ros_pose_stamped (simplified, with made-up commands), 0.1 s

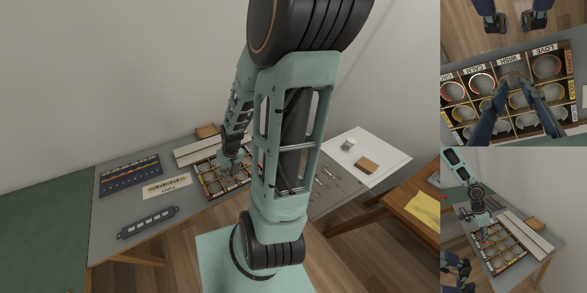R 333 -20 64, 0 -1 -100, -19 98 -1, 34. Camera -6 114 683, 64 -17 -75, -26 -96 0
pose: {position: {x: 0.3329, y: -0.0201, z: 0.0642}, orientation: {x: -0.093, y: 0.996, z: -0.003, w: 0.000}}
gripper: {position: 0.0336}

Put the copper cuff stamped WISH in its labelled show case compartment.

pose: {position: {x: 0.3240, y: -0.0187, z: 0.0582}, orientation: {x: -0.094, y: 0.996, z: -0.002, w: -0.004}}
gripper: {position: 0.0334}
